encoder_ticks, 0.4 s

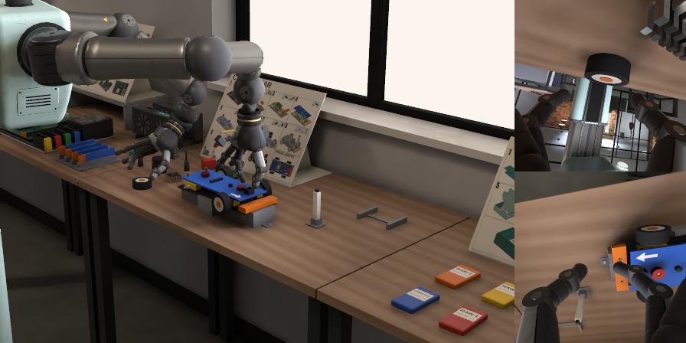R joints 96 48 -104 100 -80 2 42, 528 -277 929, 0 0 -100, -18 98 0, 31, tips 0 -25 145, 23 103 129, 0 24 147, -23 103 129. L joints 87 16 -138 65 -72 63 -117, 409 186 831, -75 -24 -62, 39 -92 -11, 76, tips 0 48 145, 23 -103 129, 0 -46 146, -23 -103 129. Torso joints 758. Base. Camera -363 -1998 1623, 44 83 -33, 88 -47 0
3137,2591,864,3186,1143,2072,2522,31,0,-25,145,23,103,129,0,24,147,-23,103,129,3036,2235,480,2785,1233,2769,711,76,0,48,145,23,-103,129,0,-46,146,-23,-103,129,758,0,0,2048

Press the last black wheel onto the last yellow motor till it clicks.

3136,2591,865,3188,1143,2072,2523,31,0,-26,145,23,103,129,0,24,147,-23,103,129,3032,2234,480,2782,1236,2768,712,71,0,45,145,23,-103,129,0,-42,146,-23,-102,129,758,0,0,2048
